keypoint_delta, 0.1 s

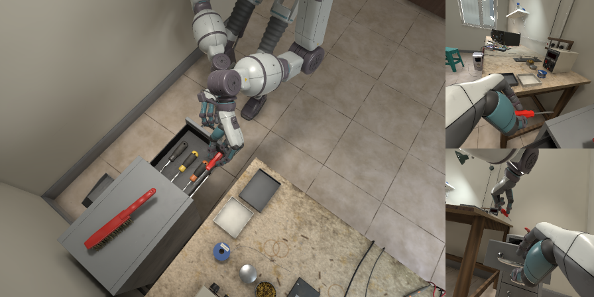R -18 1092 559, 4 64 -77, -47 -66 -58, 33, tips 21 31 153, 30 84 155, 5 85 155. L -4 915 326, -43 77 -47, -72 1 69, 5, tips 24 -40 153, 24 -75 154, 9 -56 78. Camera 1146, 2 93 37, 100 -2 0

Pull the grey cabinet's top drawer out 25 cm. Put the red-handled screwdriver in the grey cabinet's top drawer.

R497497536484495493483500503t500501500i500500500m500499500 L486536530498502510488503515t501491498i501509498m500500500
